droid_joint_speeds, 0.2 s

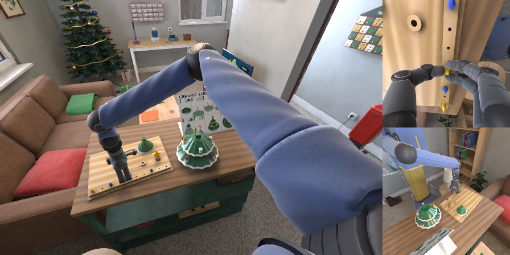R joints 96 8 -116 97 -64 3 -4, 698 95 58, -1 0 -100, -100 -2 1, 0, tips 0 -13 159, 15 8 159, -15 10 160. Torso joints 760. Camera 137 -35 785, 70 -29 -65, -38 -92 0

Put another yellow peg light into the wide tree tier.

[0.12, 0.20, 0.04, 0.20, -0.05, 0.05, -0.06, 1.00, 0.000, 0.000, 0.000, 0.000, 0.000, 0.000, 0.000, 0.000, 0.000, -0.001]
